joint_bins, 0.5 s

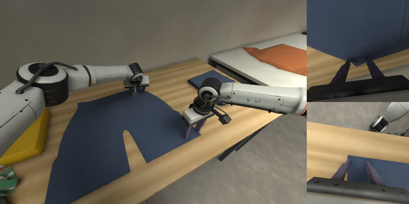R joints 86 33 -101 96 -95 77 -148, 464 -139 816, 0 0 -100, -53 85 0, 61. L joints 87 11 -113 49 -109 52 -113, 736 167 829, 54 13 -83, -24 97 0, 62. Torso joints 341. Base. Head 6 45. Camera 151 8 1313, 71 7 -70, 10 -100 0

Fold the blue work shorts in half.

128 128 128 128 128 128 128 122 124 126 127 124 127 125 128 124 128 128 128 128 128 128
